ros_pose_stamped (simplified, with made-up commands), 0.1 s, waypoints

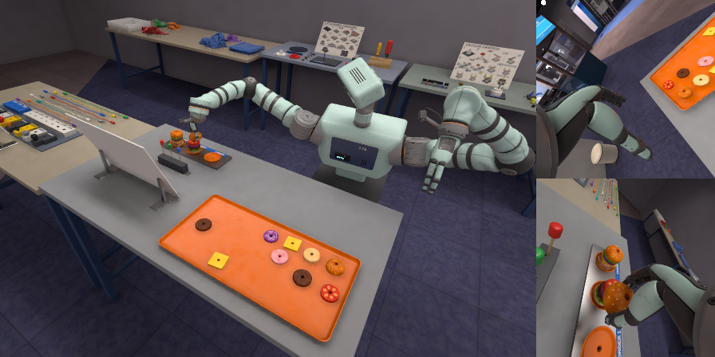R 318 -667 122, 0 0 -100, -61 -79 0, 54, tips 13 6 104, 18 72 106, 3 72 106. L 483 242 331, 0 0 -100, -100 0 0, 81, tips 13 10 103, 18 -89 104, 3 -90 105. Base. Camera 1229 124 782, -72 -33 -61, -45 89 4
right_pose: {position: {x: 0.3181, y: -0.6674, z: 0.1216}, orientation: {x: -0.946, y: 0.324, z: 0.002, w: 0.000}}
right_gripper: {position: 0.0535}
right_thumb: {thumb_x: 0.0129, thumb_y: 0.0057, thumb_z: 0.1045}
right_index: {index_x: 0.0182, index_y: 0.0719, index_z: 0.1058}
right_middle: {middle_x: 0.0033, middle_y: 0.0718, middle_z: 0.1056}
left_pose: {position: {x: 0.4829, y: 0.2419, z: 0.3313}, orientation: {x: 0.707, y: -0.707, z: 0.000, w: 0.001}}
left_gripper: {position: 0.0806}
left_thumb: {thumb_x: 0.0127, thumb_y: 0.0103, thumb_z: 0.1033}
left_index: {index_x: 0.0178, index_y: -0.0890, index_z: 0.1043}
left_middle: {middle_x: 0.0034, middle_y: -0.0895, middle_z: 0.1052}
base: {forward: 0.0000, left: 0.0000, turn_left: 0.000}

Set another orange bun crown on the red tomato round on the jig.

right_pose: {position: {x: 0.2930, y: -0.7032, z: 0.1094}, orientation: {x: -0.934, y: 0.357, z: 0.000, w: -0.005}}
right_gripper: {position: 0.0395}
right_thumb: {thumb_x: 0.0131, thumb_y: 0.0081, thumb_z: 0.1046}
right_index: {index_x: 0.0181, index_y: 0.0691, index_z: 0.1058}
right_middle: {middle_x: 0.0033, middle_y: 0.0704, middle_z: 0.1055}
left_pose: {position: {x: 0.4830, y: 0.2422, z: 0.3310}, orientation: {x: 0.707, y: -0.707, z: 0.000, w: 0.001}}
